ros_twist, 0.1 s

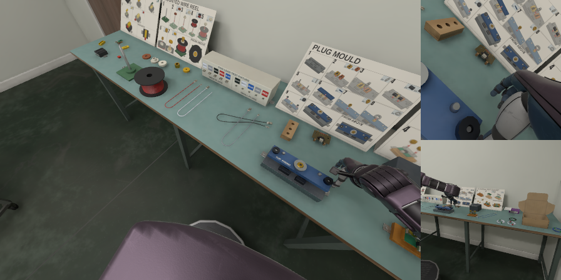R 474 -288 71, 0 0 -100, 98 -18 0, 45, tips 7 -1 103, 12 77 105, 5 37 62, -8 34 55, -18 33 49. Base. Camera 115 25 600, 51 22 -83, 40 -92 0

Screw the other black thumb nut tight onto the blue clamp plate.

twist: {linear: {x: -0.001, y: -0.008, z: 0.016}, angular: {x: 0.00, y: 0.00, z: 0.00}}
gripper: {position: 0.039}
thumb: {thumb_x: 0.010, thumb_y: 0.068, thumb_z: 0.000}
index: {index_x: 0.000, index_y: -0.056, index_z: 0.000}
middle: {middle_x: 0.000, middle_y: 0.000, middle_z: 0.000}
ring: {ring_x: 0.000, ring_y: 0.000, ring_z: 0.000}
little: {little_x: 0.000, little_y: 0.000, little_z: 0.000}
cmd_vel: {linear: {x: 0.000, y: 0.000}, angular: {z: 0.00}}
